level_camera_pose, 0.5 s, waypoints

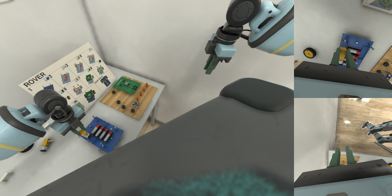R 260 306 375, 0 100 0, -10 0 -100, 19. L -315 511 183, 2 99 -12, 43 9 90, 19. Base. Camera 1372, 0 81 59, 100 0 0
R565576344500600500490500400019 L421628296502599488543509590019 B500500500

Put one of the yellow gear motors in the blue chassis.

L421633296502599489544509589000
